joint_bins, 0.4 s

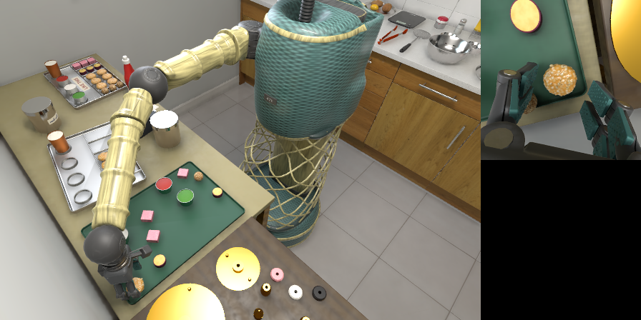R joints 97 0 63 48 114 75 -100, 949 111 64, -1 0 -100, 60 80 0, 68. Torso joints 609. Base. Camera 978 536 938, -50 -44 -74, -68 73 2

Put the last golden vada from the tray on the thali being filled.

125 127 127 126 127 126 128 155 128 128 128 128
